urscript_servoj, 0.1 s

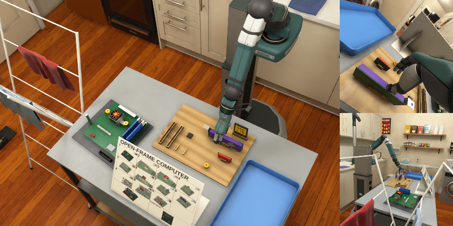R joints 90 40 112 -10 0, 79 -559 104, 0 -1 -100, 1 -100 1, 44, tips 15 18 124, 21 76 125, 4 77 125. Torso joints 750. Base. Camera 451 -1330 1547, -37 43 -82, 83 55 -9
servoj([1.5641, 0.7010, 1.9609, -0.1759, -0.0046])
rq_move(139)
set_thumb([0.015, 0.018, 0.124])
set_index([0.021, 0.076, 0.125])
set_middle([0.004, 0.077, 0.125])
set_torso([0.750])
set_base([0.000, 0.000, 0.0000])

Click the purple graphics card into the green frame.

servoj([1.5609, 0.6662, 2.0391, -0.2117, -0.0017])
rq_move(166)
set_thumb([0.015, 0.023, 0.124])
set_index([0.021, 0.072, 0.125])
set_middle([0.004, 0.074, 0.125])
set_base([0.000, 0.000, 0.0001])
